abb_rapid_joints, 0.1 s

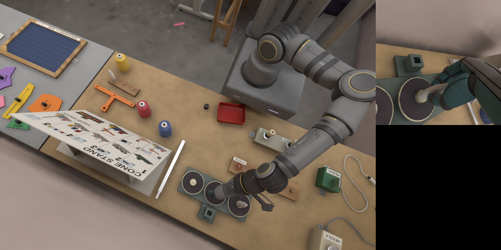R joints -63 74 -72 97 51 39 39, 552 24 78, -1 0 -100, 61 -80 0, 10, tips 12 29 104, 17 52 105, 4 51 105. Torso joints 575. Base. Camera 620 -101 761, -35 -10 -93, -40 91 5
MoveAbsJ [-63.2,73.5,-71.8,96.6,51.1,39.0,38.7], vmax, fine, tool0;
g_MoveTo 10.3;
Set_thumb [11.6,28.9,103.6];
Set_index [17.4,52.3,104.5];
Set_middle [3.6,51.4,105.0];
Set_torso [575.1];
Set_base [0.0,0.0,0.0];

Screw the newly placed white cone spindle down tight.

MoveAbsJ [-62.3,78.9,-75.0,90.6,48.8,49.0,52.7], vmax, fine, tool0;
g_MoveTo 0.0;
Set_thumb [14.4,46.9,96.4];
Set_index [16.8,40.4,100.2];
Set_middle [4.0,43.5,101.6];
